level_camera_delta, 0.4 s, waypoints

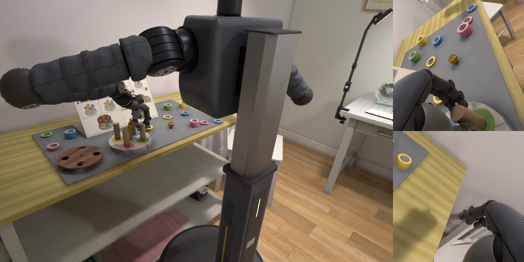R 268 339 1319, 0 100 0, -64 0 77, 96, tips 15 -12 123, 21 106 124, 4 106 125, -13 107 122, -28 104 102. L -211 452 914, 1 100 2, -52 3 -85, 16, tips 15 -31 124, 24 -63 125, 6 -61 124, -10 -43 56, -22 -42 51. Base. Camera 550, 2 45 89, 100 -4 0

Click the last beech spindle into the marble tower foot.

R499500502500500500500 L499498499498500500485t504466485i497516494m499513494r500500500l500500500 B500500500
